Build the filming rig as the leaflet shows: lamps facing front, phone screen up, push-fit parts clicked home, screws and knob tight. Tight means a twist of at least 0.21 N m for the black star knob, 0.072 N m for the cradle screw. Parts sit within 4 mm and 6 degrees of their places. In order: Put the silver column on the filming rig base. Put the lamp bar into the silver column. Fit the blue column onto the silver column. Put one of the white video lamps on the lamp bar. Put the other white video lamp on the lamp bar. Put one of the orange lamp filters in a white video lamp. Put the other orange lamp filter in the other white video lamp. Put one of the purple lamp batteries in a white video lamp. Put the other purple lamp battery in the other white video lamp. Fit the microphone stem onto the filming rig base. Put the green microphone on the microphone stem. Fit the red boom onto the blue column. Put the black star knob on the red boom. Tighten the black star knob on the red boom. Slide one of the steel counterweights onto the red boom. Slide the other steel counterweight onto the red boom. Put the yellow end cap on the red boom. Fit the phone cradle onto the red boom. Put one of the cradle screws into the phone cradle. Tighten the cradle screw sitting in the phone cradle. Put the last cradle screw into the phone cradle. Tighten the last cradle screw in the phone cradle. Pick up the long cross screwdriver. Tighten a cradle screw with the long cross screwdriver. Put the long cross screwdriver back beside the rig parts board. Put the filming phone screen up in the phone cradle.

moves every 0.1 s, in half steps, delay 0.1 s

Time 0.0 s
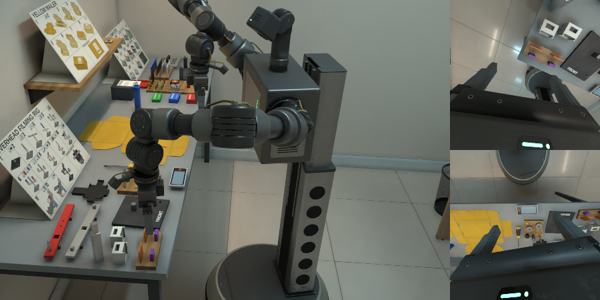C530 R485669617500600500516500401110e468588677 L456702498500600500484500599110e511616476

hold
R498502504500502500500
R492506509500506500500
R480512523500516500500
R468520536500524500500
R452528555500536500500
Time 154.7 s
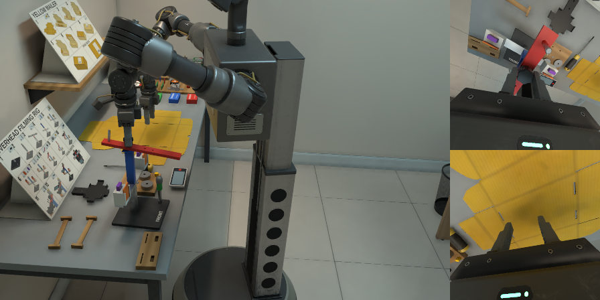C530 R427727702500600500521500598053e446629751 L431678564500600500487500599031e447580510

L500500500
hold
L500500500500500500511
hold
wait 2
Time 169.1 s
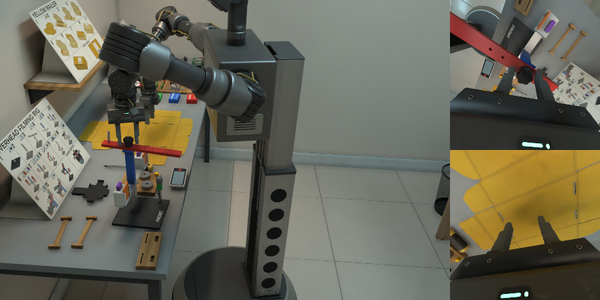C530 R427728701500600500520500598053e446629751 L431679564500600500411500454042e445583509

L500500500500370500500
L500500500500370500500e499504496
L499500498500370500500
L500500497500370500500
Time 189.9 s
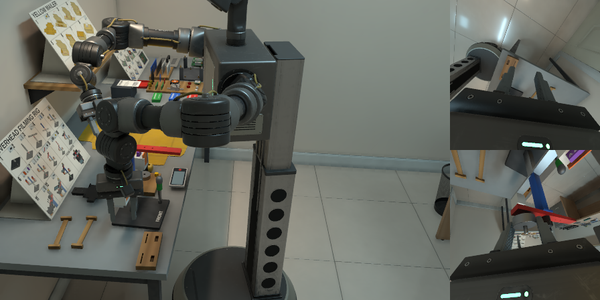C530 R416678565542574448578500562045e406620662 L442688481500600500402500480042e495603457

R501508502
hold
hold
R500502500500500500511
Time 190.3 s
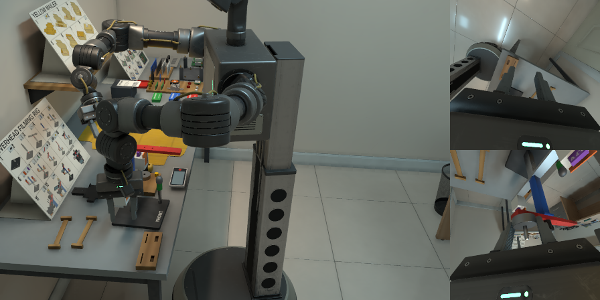C530 R416679565542574448578500562045e406621662 L442688481500600500402500480042e495603457

hold
hold
hold
hold
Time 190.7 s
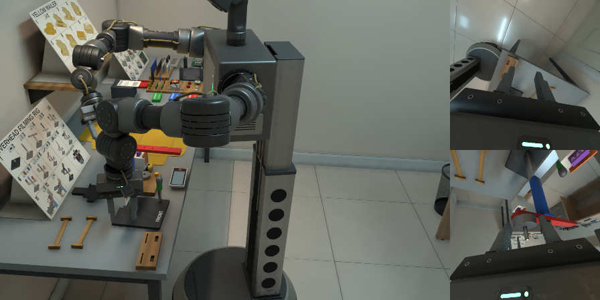C530 R416679565542574448578500562056e406621662 L442688481500600500402500480042e495603457

hold
R497492505
R492484512
R487476527501496502500
R487476543504492505503
R494490566511480509500
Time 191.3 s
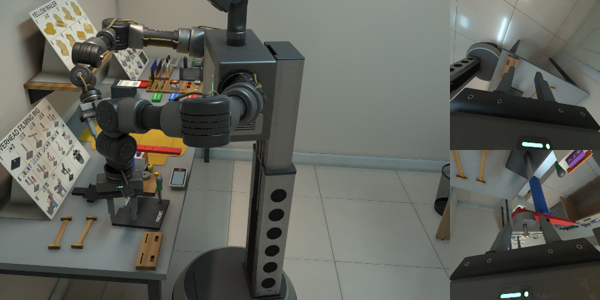C530 R414676568542575449578500563056e406617665 L442688481500600500402500480042e495603457

R503512585517468517500e509442513
R512532606522456526500
R519548619526448533500
R528566621526442539500
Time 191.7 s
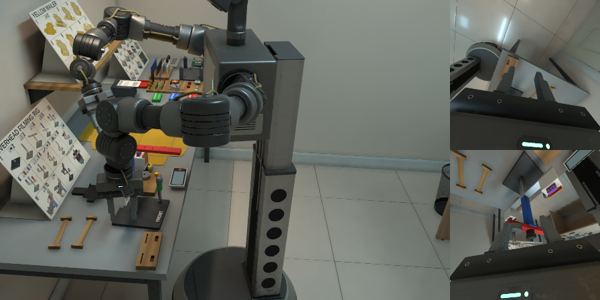C530 R415679585541585467562501579059e408607669 L442688481500600500402500480042e495603457

R533580611523440541500
R539594596520438544500
R540604577515438545500
R543612555511438546500e496522453
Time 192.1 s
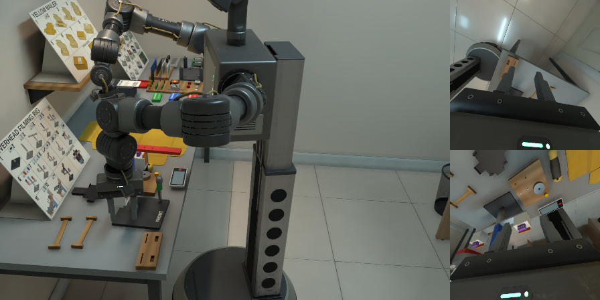C530 R421695606523597493526501597059e408604667 L442688481500600500402500480042e495603457

R543616540505440546500e498540433 L500500500
R542618527500442545500
R540614518494446542500
R535598512492452536500
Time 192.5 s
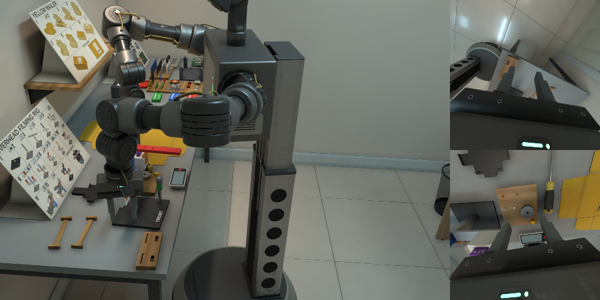C530 R429718613494600499486500599059e408615654 L442688481500600500402500480042e495603457

R529586509492460531500
R517564504491472521500
R507546499495484512500
R499526498
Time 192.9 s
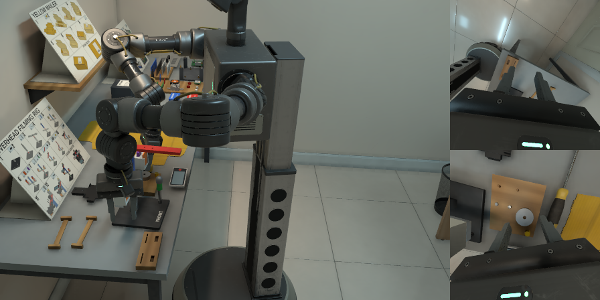C530 R434733614477597491462500592059e408630647 L442688481500600500402500480042e495603457

R497516500
hold
R500502500
hold
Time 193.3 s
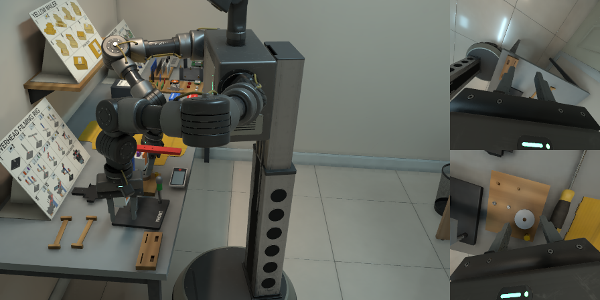C530 R434736614476597490461500592059e408632647 L442688481500600500402500480042e495603457

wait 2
R499506498
R497514497
R495524497e499530511
R492530497e497546524
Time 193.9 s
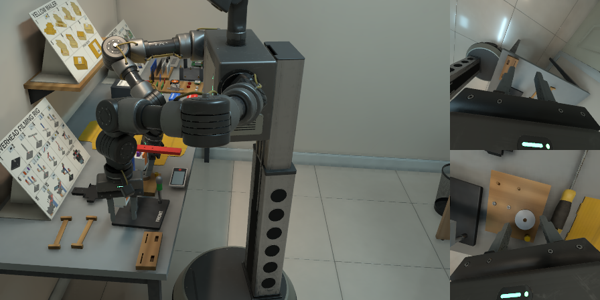C530 R434738614476597490461500592059e408635648 L442688481500600500402500480042e495603457

R492530497
R495522497
R499512498
R500504500
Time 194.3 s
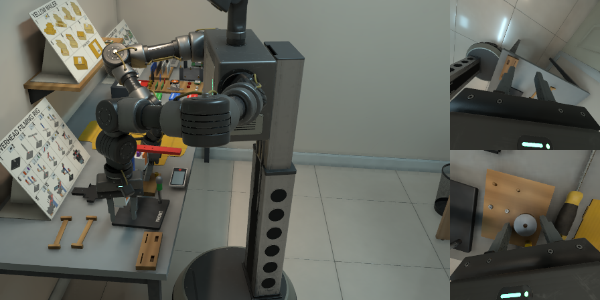C530 R432743613476597490461500592059e408641650 L442688481500600500402500480042e495603457

hold
R498498501500500500460
R501500502500500500460
R500500500500500500460
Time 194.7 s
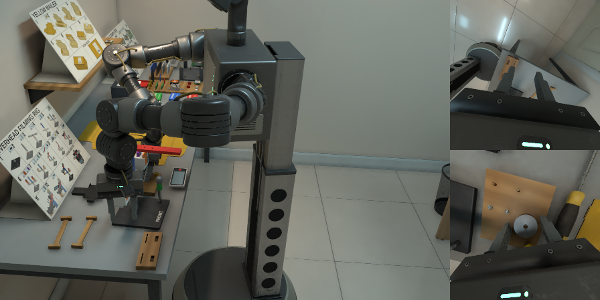C530 R432743613476597490461500592053e408641651 L442688481500600500402500480042e495603457

R502500499500500500460
R500500500500500500490
R500500500500500500490
R500500500500500500490
hold
